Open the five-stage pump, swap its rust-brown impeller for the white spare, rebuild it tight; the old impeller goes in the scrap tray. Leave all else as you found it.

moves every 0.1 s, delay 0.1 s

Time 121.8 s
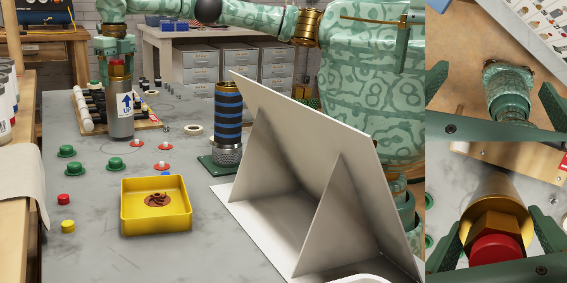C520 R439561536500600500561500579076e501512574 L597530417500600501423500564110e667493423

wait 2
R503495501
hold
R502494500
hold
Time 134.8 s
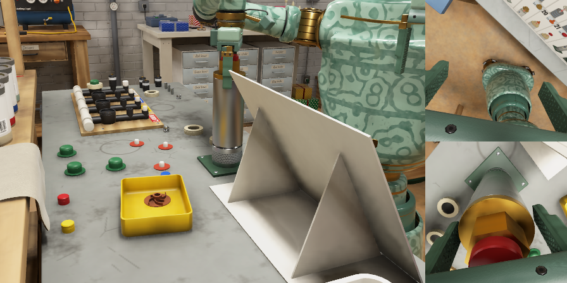C520 R516550491500600500509500400086e502511560 L597530416500600501423500564110e667493423

R501499500500446501500
R500499500500446501500
R500499500500446500500
R500500501500446500500
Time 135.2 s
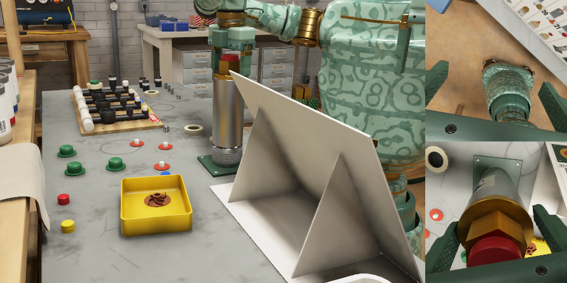C520 R516550491500600500585500448086e503507561 L597530417500600501423500564110e667493423

R500499501500446500500
R501499501500446500500
R501499500500446500500
R500500500500445500500
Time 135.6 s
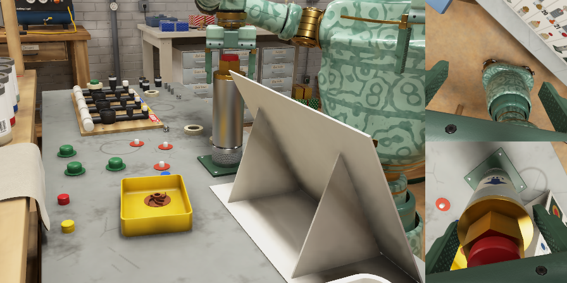C520 R517550491500600500596500528086e503504562 L597530417500600501423500564110e667493423

R500499500500445500500
R501499500500446500500
R501499501500446500500
R501500501500451500500
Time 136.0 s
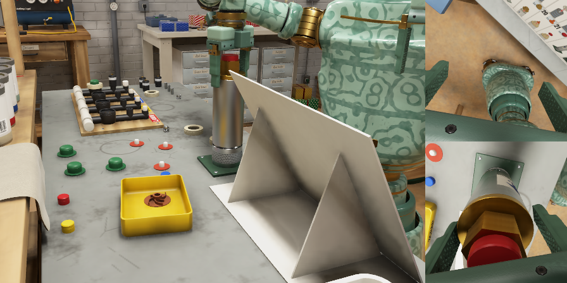C520 R517550491500600500553500585086e504501562 L597530417500600501423500564110e667493423

R500499501500471500500
R500499500
hold
R501500500500500500460
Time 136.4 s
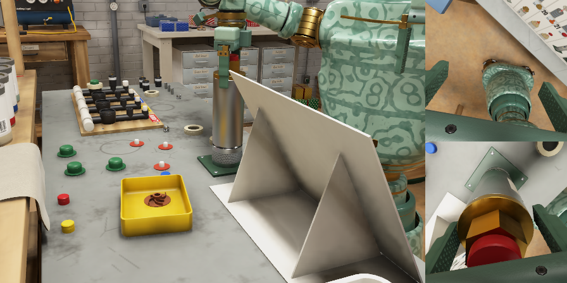C520 R516550491500600500529500596086e504501562 L597530417500600501423500564110e667493423

R501499501500500500460
R501499501500500500460
R501499501500500500490
R500499501500506500490
R500499501500526500490
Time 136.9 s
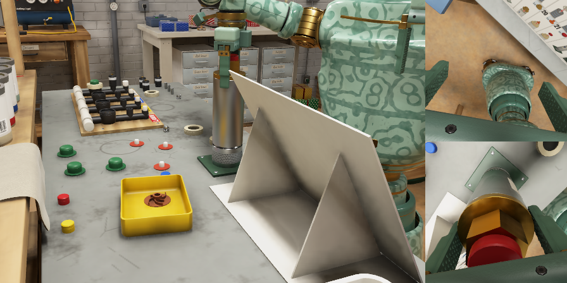C520 R517550491500600500530500595076e504501562 L597530416500600501423500564110e667493423

R500499501500545500500
R501499501500553500500
R501499501500554500500
R501499501500554500500
